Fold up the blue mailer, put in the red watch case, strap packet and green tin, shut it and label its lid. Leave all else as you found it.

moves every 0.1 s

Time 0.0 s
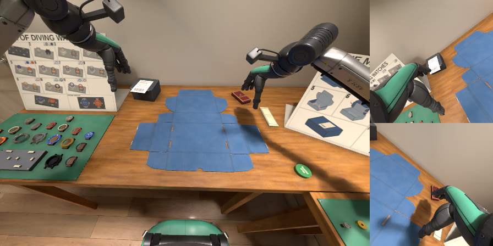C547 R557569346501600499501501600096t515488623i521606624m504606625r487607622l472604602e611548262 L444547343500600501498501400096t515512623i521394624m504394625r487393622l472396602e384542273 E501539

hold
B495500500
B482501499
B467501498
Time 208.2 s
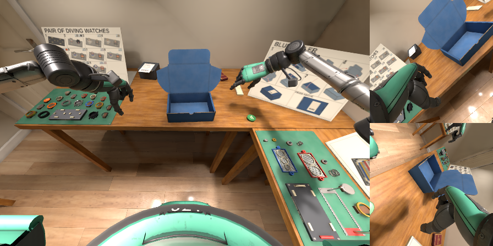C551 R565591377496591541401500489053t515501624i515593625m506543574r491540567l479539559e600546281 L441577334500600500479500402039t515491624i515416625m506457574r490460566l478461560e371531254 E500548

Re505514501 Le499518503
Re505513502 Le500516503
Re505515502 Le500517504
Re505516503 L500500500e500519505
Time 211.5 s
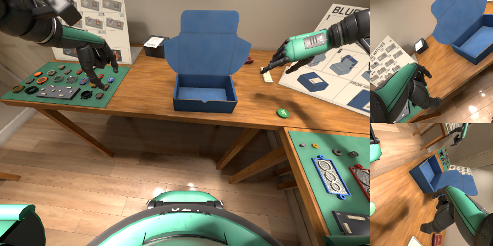C556 R578567348500591541400500499053t515501624i515593625m506543574r491540567l479539559e619536252 L440554326500600500479500402039t515491624i515416625m506457574r490460566l478461560e370525249 E500548

R516500470500504500500 B517498521
R516500470499504500500 B517498521
R516500469499504500500 B518498522
R516500468499504500500 B518498522
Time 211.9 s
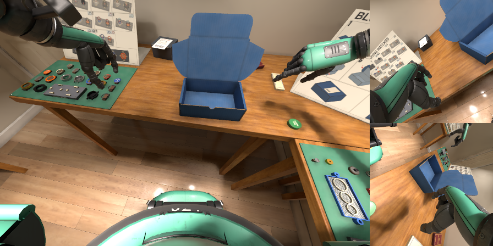C556 R585567336503591541400501505053t515501624i515593625m506543574r491540567l479539559e623531238 L440554326500600500479500402039t515491624i515416625m506457574r490460566l478461560e370525250 E500548

R515501467500504500500 B518498522
R515501467500504500500 B518498522
R515500466499504500500e497485461 B519498523
R514500467499504500500e495488463 B518498523
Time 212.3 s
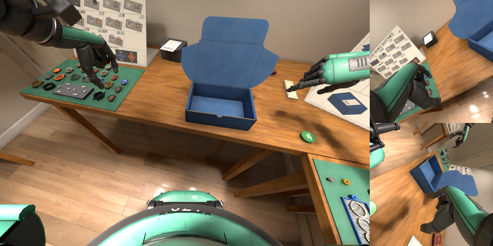C556 R592567321506591541401501512053t515501624i515593625m506543574r491540567l479539559e623523220 L440554326500600500479500402039t515491624i515416625m506457574r490460566l478461560e370525250 E500548

R513500468499504500500 B518498523
R513500467500504501500 B518498522
R512500467500504500500 B518498522
R512500468500505500500 B517498521
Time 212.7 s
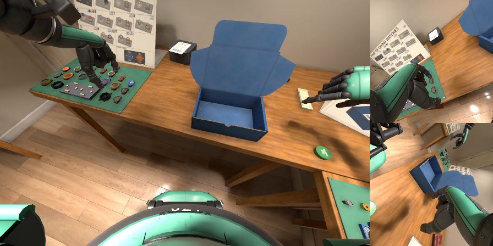C556 R597567308508591541402500518053t515501624i515593625m506543574r491540567l479539559e619519204 L440553326500600500479500402039t515491624i515416625m506457574r490460566l478461560e370525250 E500548

R511500469499504500500 B516498520
R510500470499504500500 B516498519
R509501472499503500500 B515498519
R508500473499503500500 B514498518
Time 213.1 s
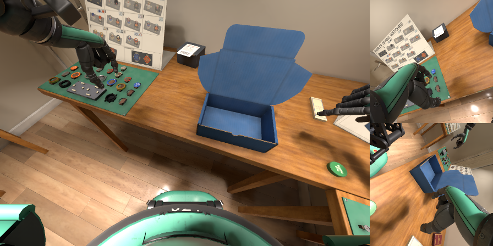C556 R601567296510591540403500523053t515501624i515593625m506543574r491540567l479539559e613516192 L440553326500600500479500402039t515491624i515416625m506457574r490460566l478461560e370525250 E500548

R507500475500503500500 B513499517
R506500476500503500500 B513499515
R505500478500503500500 B511499514
R504500480499503500500 B510498512
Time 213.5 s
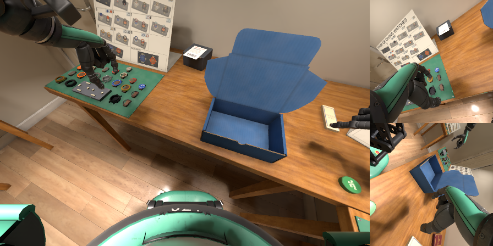C556 R604567286512591540404500528053t515501624i515593625m506543574r491540567l479539559e607516182 L440554326500600500479500402039t515491624i515416625m506457574r490460566l478461560e370525250 E500548

R505500482 B509499511
R504500484500502500500 B508499510
R503500488 B506499509
R502499490500501500500 B506499507
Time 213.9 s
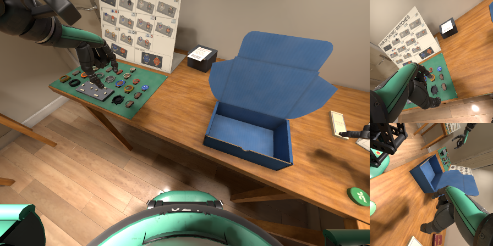C556 R605567280513591540405500530053t515501624i515593625m506543574r491540567l479539559e602516177 L440554326500600500479500402039t515491624i515416625m506457574r490460566l478461560e370525249 E500548

R502500492499501500500 B504500505
R502500495 B503500503
R500500497
hold
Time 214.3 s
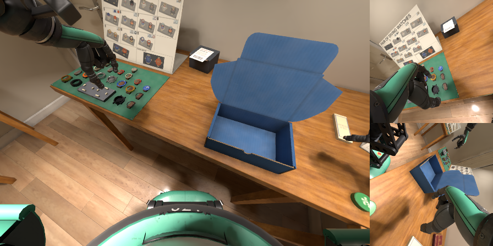C556 R606567277513591539405501531053t515501624i515593625m506543574r491540567l479539559e601516175 L440554326500600500479500402039t515491624i515416625m506457574r490460566l478461560e370525250 E500548

hold
hold
hold
R509501524t500499500e521512520
R518503547e538515541
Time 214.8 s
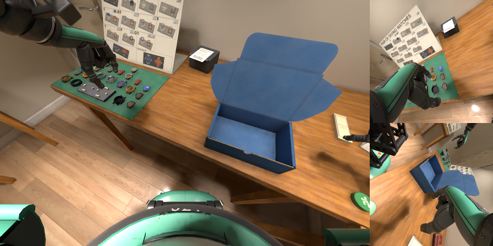C556 R607567280513591539405501531053t515500624i515593625m506543574r491540567l479539559e604517178 L440553326500600500479500402039t515491624i515416625m506457574r490460566l478461560e371525250 E500548

R524504562500500501500
R525505562
R524506561
R523506560
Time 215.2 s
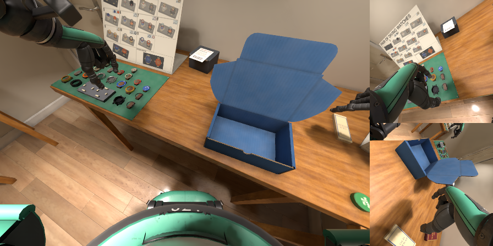C556 R615569301512592538405500531054t514500624i515593625m506543574r491540567l479539559e618522200 L440554326500600500479500402039t515491624i515416625m506457574r490460566l478461560e370525249 E500548

R523508560
R523510560
R524514560501501500500
R525517559
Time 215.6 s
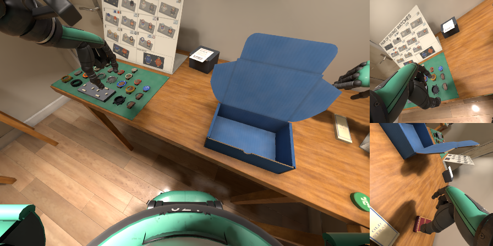C556 R626574328512592538405500531054t514500624i515593625m506543574r491540567l479539559e624528226 L440554326500600500479500402039t515491624i515416625m506457574r490460566l478461560e370525250 E500548

R525519558
R523518554501500499500
R514512536
hold
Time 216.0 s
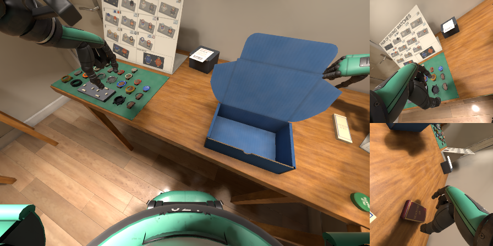C556 R634581348511592538405499531054t514500624i515593625m506543574r491540567l479539559e619535250 L440554326500600500479500402039t515491624i515416625m506457574r490460566l478461560e370525249 E500548

hold
hold
hold
R503521499
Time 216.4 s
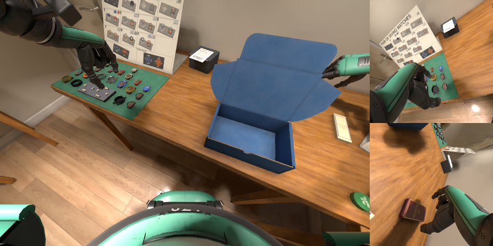C555 R634581349513591539405500531054t515500624i515593625m506543574r491540567l479539559e619535251 L440554326500600500479500402039t515491624i515416625m506457574r490460566l478461560e370525250 E500548

R505539498
R505541498
R502527499t500503500i500498500
R500513499t500505500i500495500
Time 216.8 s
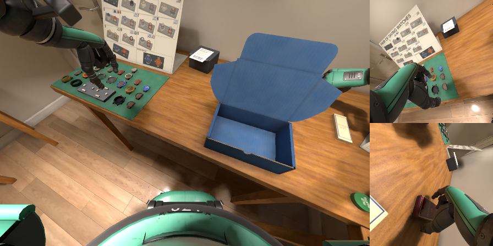C556 R636594348513591539405500531053t515500624i515593625m506543574r491540567l479539559e619539251 L440554326500600500479500402039t515491624i515416625m506457574r490460566l478461560e370525250 E500548

hold
Rt500505500i500495500
Rt500505500i500495500
Rt500505500i500495500
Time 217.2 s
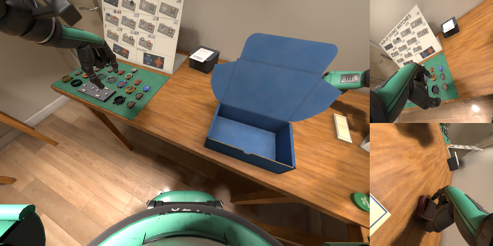C556 R636595348513591539405500531043t515507624i515586625m506543574r491540567l479539559e619539251 L440554326500600500479500402039t515491624i515416625m506457574r490460566l478461560e370525250 E500548

Rt500504500i500495500
Rt500504500i500495500
Rt500504500i500495500
Rt501500500i500499500
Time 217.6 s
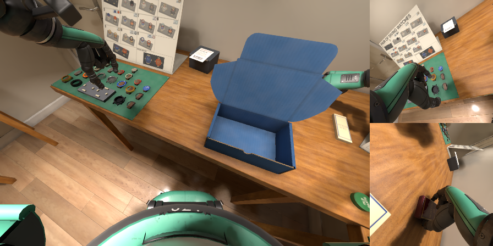C556 R636595348513591539405500531037t515510624i515581626m506543574r491540567l479539559e619539251 L440554326500600500479500402039t515491624i515416625m506457574r490460566l478461560e370525250 E500548

Rt501508499i501491499m500500499r500500498l500500499
Rt501517498i501483497m500500497r500500497l500500497
Rt501524497i502477496
Rm500500497r500500497l501500498
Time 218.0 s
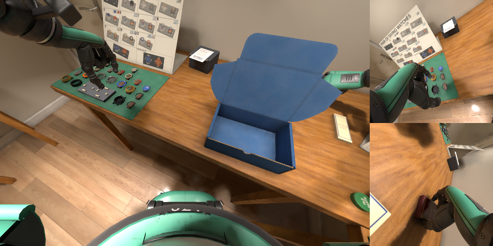C556 R636595348513591539405500531034t515512624i515579625m506543572r491540564l479540557e619539251 L440554326500600500479500402039t515491624i515416625m506457574r490460566l478461560e370525250 E500548

Rt501525496i503476496m500500497r500500497l501501498
Rm500500497l500500498
R500500500m500500497r499500497l500500498
hold
Rm500500497r500500497l500501498
hold
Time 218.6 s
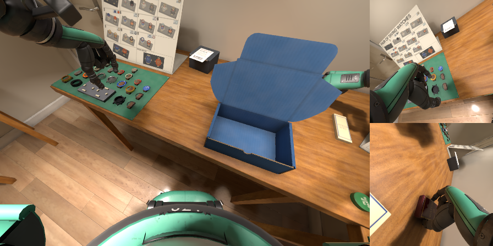C556 R636595348513591539405500531034t515513624i515579625m506544566r490540559l479541553e619539251 L440554326500600500479500402039t515491624i515416625m506457574r490460566l478461560e370525250 E500548

Rm500500497r500501498l500501498
hold
R500498500
R499491499m500501499r500501499l500501499
R498480496
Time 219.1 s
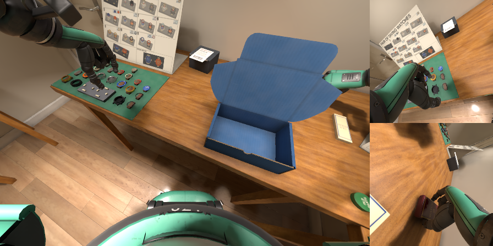C556 R636593348513591539405500531034t515513624i516580625m506544563r490541557l478542551e619539251 L440554326500600500479500402039t515491624i515416625m506457574r490460566l478461560e370525249 E500548

R493462486
R487450474m500501499r499502499
R481455458500501500500
R476470447500502500500
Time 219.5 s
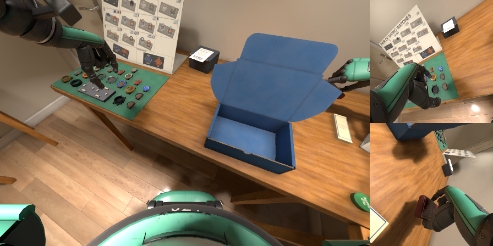C556 R630577336514591539405501532035t515513624i516580625m506545562r490543556l478542551e623532237 L440554326500600500479500402039t515491624i515416625m506457574r490460566l478461560e370525250 E500548

R473484439500503500500e502474431
R473490437499503501500
R473492436500503501500
R473492436499502501500
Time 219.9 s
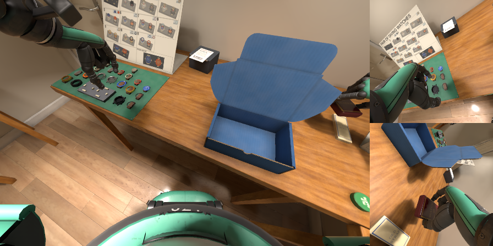C556 R619573311516591538407501537035t515513624i516580625m506545562r490543556l478542551e621522209 L440554326500600499479500402039t515491624i515416625m506457574r490460566l478461560e370525250 E500548

R472492436499502501500
R473492437499503501500
R474493436499503501500
R475493440499502501500
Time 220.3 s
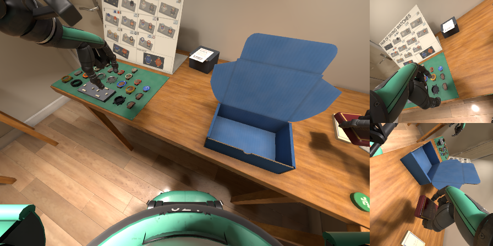C556 R609570286517591537409501540035t515513624i516580625m506545562r490543556l478542551e608516184 L440554326500600500479500402039t515491624i515416625m506457574r490460566l478461560e370525250 E500548

R483496461e470505464
hold
R500500499499500501500
hold
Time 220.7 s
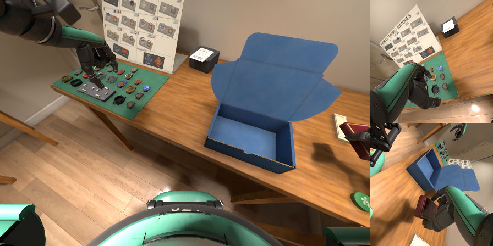C556 R605569279517591537409500541035t515513624i516580625m506545562r490543556l478542551e600517174 L440553326500600500479500402039t515491624i515416625m506457574r490460566l478461560e370525249 E500548

hold
hold
hold
R499500501 B500500499
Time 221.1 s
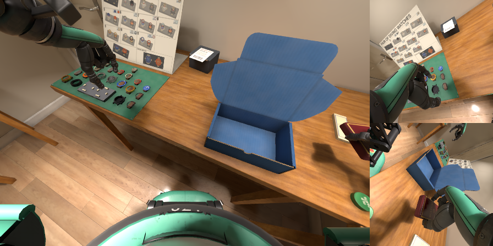C556 R606569279517592537409500541035t515513624i516580625m506545562r490543556l478542551e601517175 L440553326500600500479500402039t515491624i515416625m506457574r490460566l478461560e370525250 E500548

R499500504 B499500497
R498500506500499500500 B498500495
R497499507 B497500493
R496499509501498500500 B497500491
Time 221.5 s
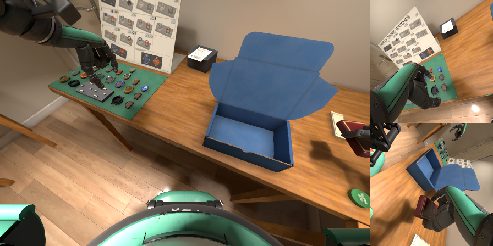C556 R605569282516592537408500540035t515513624i516580625m506545562r490543556l478542551e602517177 L440554326500600500479500402039t515491624i515416625m506457574r490460566l478461560e370525249 E500548

R495499512501498500500 B496500489
R494499514501497500500 B496500488
R493499516500497500500 B495500486
R492499517500497500500 B495501484
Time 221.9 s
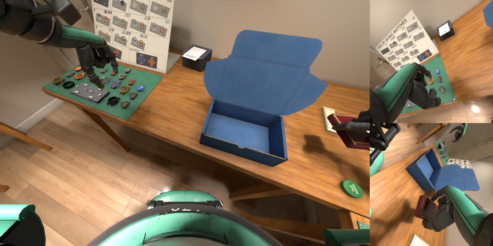C556 R602569288515591538407500536035t515513624i516580625m506545562r490543556l478542551e607517182 L440554326500600500479500402039t515491624i515416625m506457574r490460566l478461560e370525249 E500548

R491499519500497500500 B494501482
R490499520500496500500 B493501480
R489499522501496500500 B492500479
R489499522501496500500 B492500478
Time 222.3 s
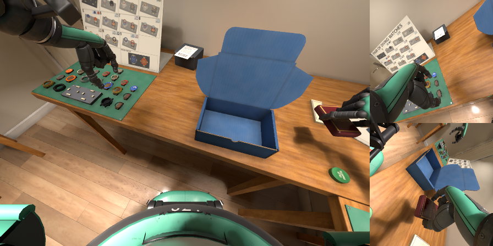C556 R599569295513591538405500532035t515513624i516580625m506545562r490543556l478542551e612517189 L440554326500600500479500402039t515491624i515416625m506457574r490460566l478461560e370525249 E500548

R487499523501496500500 B493500477
R486499525500495500500 B492501476
R485499526500495500500 B492501475
R484499525500495500500 B491501474
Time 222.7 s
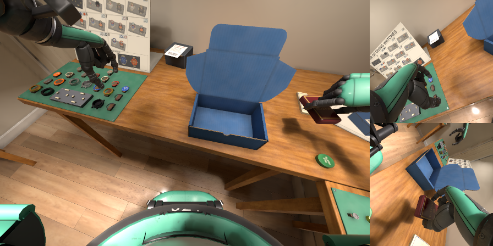C556 R592569306510592539403500525035t515513624i516580625m506545562r490543556l478542551e618519202 L440554326500600500479500402039t515491624i515416625m506457574r490460566l478461560e370525249 E500548

R484499524501495500500 B491500474
R484499525501495500500 B491500474
R483499525501495500500 B491500474
R483499525500495500500 B491501474
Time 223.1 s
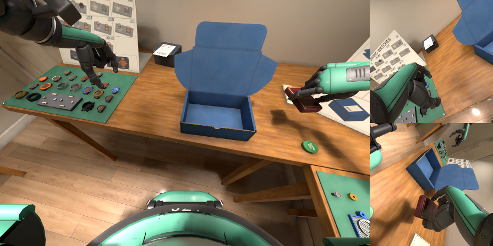C556 R586569317507591540402500518035t515513624i516580625m506545562r490543556l478542551e622522215 L440553326500600500479500402039t515491624i515416625m506457574r490460566l478461560e370525249 E500548

R481499524500495500500 B491501474
R482498523500495500500 B492501475
R482499522501495500500 B491500475
R483499521501496500500 B492500476
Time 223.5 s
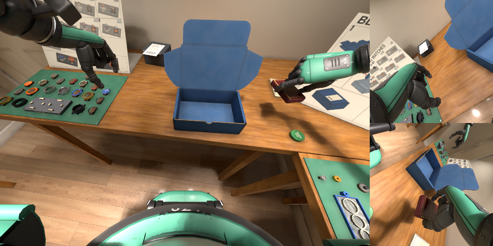C556 R578569326504591540401500511035t515513624i516580625m506545562r490543556l478542551e624527228 L440554326500600500479500402039t515491624i515416625m506457574r490460566l478461560e370525249 E500548

R483499520501496500500 B492500477
R484498519500496500500 B493501478
R484499518500496500500 B492501479
R485499516500496500500 B493501481
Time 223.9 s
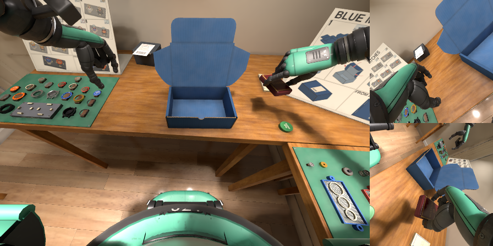C556 R572569334502592540400500505035t515513624i516580625m506545562r490543556l478542551e623531238 L440554326500600500479500402039t515491624i515416625m506457574r490460566l478461560e370525249 E500548

R486499515501497500500 B494500483
R487499513501497500500 B495500484
R489500512 B495500485
R490500510500498500500 B496500487
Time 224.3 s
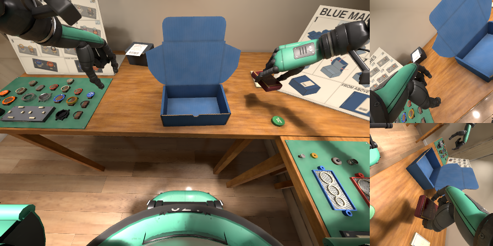C556 R567569339501591541400500502035t515513624i516580625m506545562r490543556l478542551e621534245 L440554326500600500479500402039t515491624i515416625m506457574r490460566l478461560e370525249 E500548

R491498508500498500500 B496500489
R492498506t503524496 B497500492
R495499505500499500500 B498500494
R496499503 B499500496
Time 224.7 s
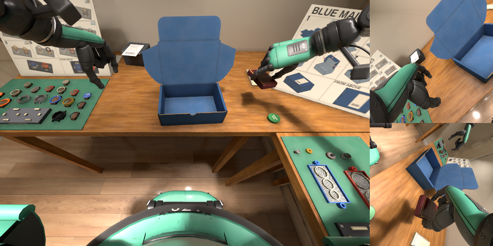C556 R564569342500591540400500499035t517512624i516579626m506545562r490543556l478542551e620536250 L440553326500600500479500402039t515491624i515416625m506457574r490460566l478461560e370525250 E500548

hold
Rt500524496i502476495
hold
hold
R475501489500502500500
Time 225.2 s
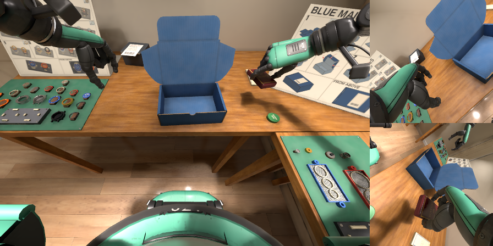C556 R564569342500591541400500499035t516512624i515579625m506545562r490543556l478542551e620536250 L440554326500600500479500402039t515491624i515416625m506457574r490460566l478461560e370525250 E500548

R450503479500504500500
R434503474500506500500
R433502478500506500500
R432502484500506501500
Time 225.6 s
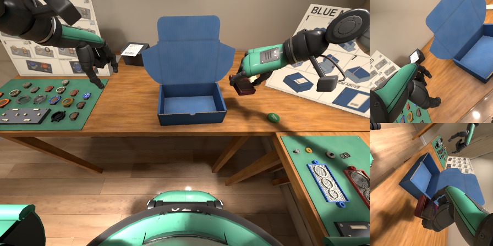C556 R542570334504591540400501507035t516512624i515579625m506545562r490543556l478542551e618537254 L440553326500600500479500402039t515491624i515416625m506457574r490460566l478461560e370525250 E500548

R432503489500505501500e481508538
R432502494500506501500e473507545
R431501497500506501500e465508549
R430501499500506501500t499524496e457508550
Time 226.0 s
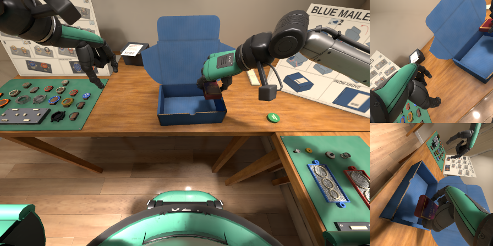C556 R514571331506592540401501515035t516512624i515579625m506545562r490543556l478542551e607541271 L440553326500600500479500402039t515491624i515416625m506457574r490460566l478461560e370525250 E500548

R432505499500505501500e453508546
R444519500500504500500
R460535500500503500500
R480546500
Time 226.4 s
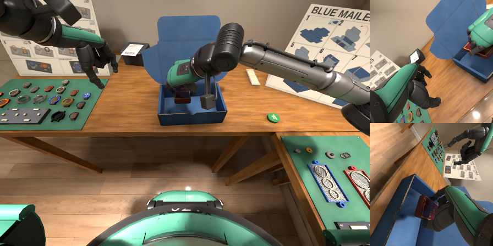C556 R492578331509592539402501520035t515513624i515579625m506545562r490543556l478542551e591545286 L440554326500600500479500402039t515491624i515416625m506457574r490460566l478461560e371525250 E500548

R493547500501501501500
R501538500
R502525500t501518498i502481497
R501511501t500506500i500494500
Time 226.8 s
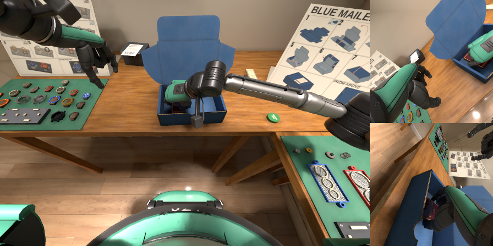C556 R490593331509591540402500521035t515512624i515579625m506545562r490543556l478542551e590553284 L440553326500600500479500402039t515491624i515416625m506457574r490460566l478461560e370525250 E500548

Rt500499500i500501500
Rt500499500i500501500
Rt500499500i500502500
Rt500498500i500502500
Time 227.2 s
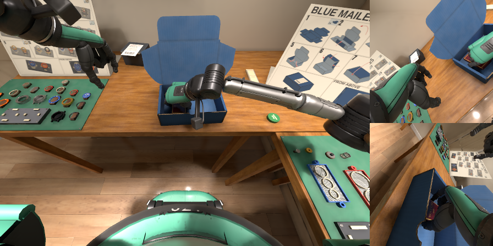C556 R490594331508591540402500521039t515510625i515583626m506545562r490543556l478542551e590553284 L440553326500600500479500402039t515491624i515416625m506457574r490460566l478461560e370525250 E500548

Rt500497500i500503500
Rt500498500m500500501
Rm500499505r500498503l500499501
Rm500499506r500498506l501498505
Rt500501500m500500506r500499504l500498504
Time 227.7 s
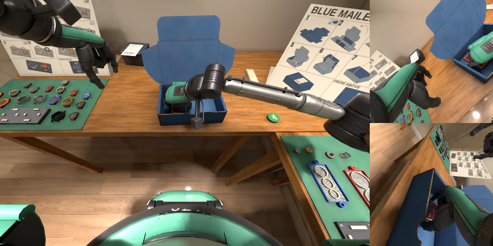C556 R490594331509591540402500521042t515508624i515585626m506544568r490541560l478540554e590553284 L440553326500600500479500402039t515491624i515416625m506457574r490460566l478461560e370525250 E500548

Rm500500506r500500502l501498505
R500500499m500499505r500500502l501499504
Rl501500504
Rm500500502r500500502l500500502
Rm500500501r500500502
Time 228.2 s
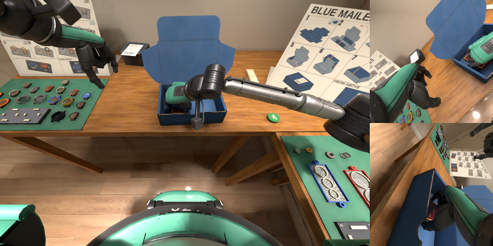C556 R490594331509591540402500521041t515509625i515585626m506544574r490541564l478539559e590553284 L440553326500600500479500402039t515491624i515416625m506457574r490460566l478461560e370525250 E500548

Rr500500502l500500501
Rr500500502
hold
hold
R501500501
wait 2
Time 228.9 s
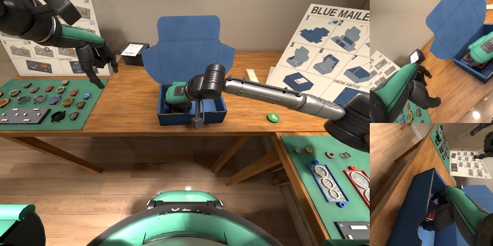C556 R490594331509591540402500521040t515509625i515585626m506544574r490541566l478539560e590553284 L440553326500600500479500402039t515491624i515416625m506457574r490460566l478461560e370525250 E500548

hold
R500482499
R501463499t500499500i500501500e500481506
R505445500
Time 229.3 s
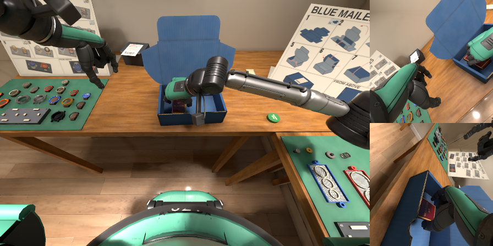C556 R490588331508591540402500521041t515509625i515585626m506544574r490541566l478539560e590550285 L440553326500600500479500402039t515491624i515416625m506457574r490460566l478461560e370525250 E500548

R513442500
R535458501500502500500
R557480503500503499500
R570495504499503499500
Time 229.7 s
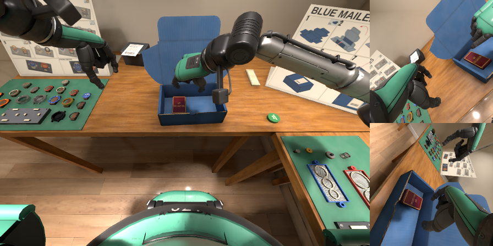C556 R499571332509591540403500523042t515508625i515586626m506544574r490541566l478539560e600542280 L440554326500600500479500402039t515491624i515416625m506457574r490460566l478461560e371525250 E500548

R572499504499503500500
R572500504500503500500e540488448
R571500505500503499500e534486448
R570500509500504499500e525487453
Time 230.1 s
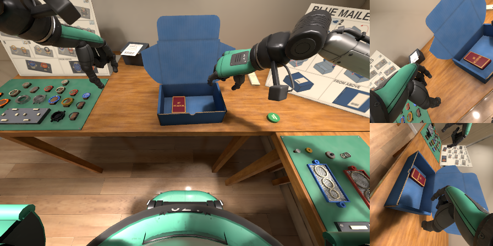C556 R531570333511591540404500527042t515508625i515586626m506544574r490541566l478539560e615538260 L440553325500600500479500402039t515491624i515416625m506457574r490460566l478461560e370525250 E500548

R568501516499504499500
R563503529499504500500
R555505542499503500500
R547507552500503500500
